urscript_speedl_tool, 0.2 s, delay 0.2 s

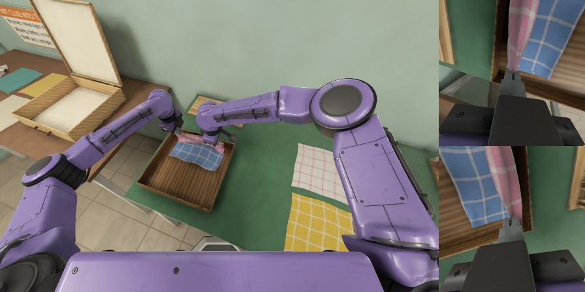R -17 569 421, 7 97 23, 33 -24 92, 3. L -188 568 482, 7 97 22, -33 23 -92, 2. Base. Head 0 55. Camera 682, 0 82 57, 100 0 0

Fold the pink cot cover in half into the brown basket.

speedl(in_tool([0.001, -0.120, 0.051, -0.47, 0.00, 0.00]), a=5) # right
rq_move(245) # right
speedl(in_tool([0.003, 0.121, 0.048, 0.43, 0.02, 0.03]), a=5) # left
rq_move(245) # left
set_base([0.000, 0.000, 0.00])
set_head([0.00, 0.00])
